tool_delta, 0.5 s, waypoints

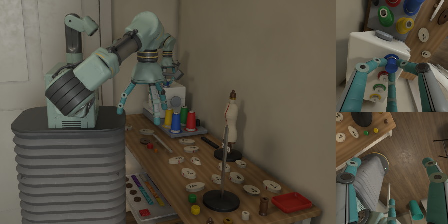R -52 299 966, 0 100 0, -61 0 -79, 142, tips 0 -82 147, 71 41 147, -71 41 147. L 4 432 2013, -1 100 -1, -27 -1 -96, 25, tips 0 20 146, 18 -10 147, -18 -10 146. Base. Camera 696, 1 29 96, 100 -3 0

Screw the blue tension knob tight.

R500500500500500500500t500500500i500500500m500500500 L500500497500501399507t500503500i502498500m497499500 B500500500
